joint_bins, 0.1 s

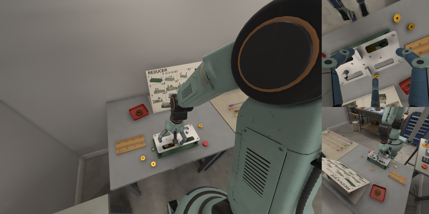R joints -11 15 131 11 29 -45, 343 91 119, -2 10 -99, 69 72 6, 106, tips 0 -62 147, 53 31 147, -53 30 147. Torso joints 316. Base. Camera 46 197 715, 65 -11 -76, -17 -99 0

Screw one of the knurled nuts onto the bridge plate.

123 126 130 125 128 127 162 128 130 128 126 127 128 130 127 128 128 128 128 128
